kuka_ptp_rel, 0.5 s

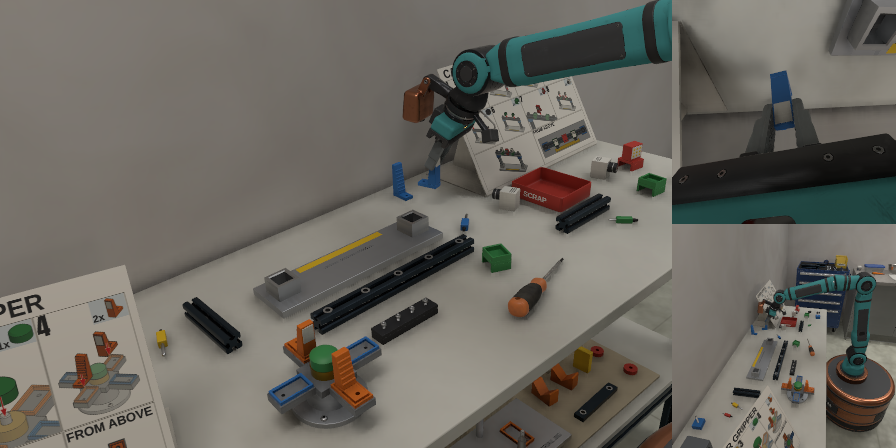R joints -9 3 103 5 46 -11, 771 121 115, 43 13 -89, -29 96 0, 21. Camera -116 944 620, 75 -47 -47, -57 -81 -9

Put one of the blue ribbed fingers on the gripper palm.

PTP_REL {A1 -10.66, A2 -3.33, A3 0.94, A4 2.00, A5 2.82, A6 -4.58}
GRIP(0.3)
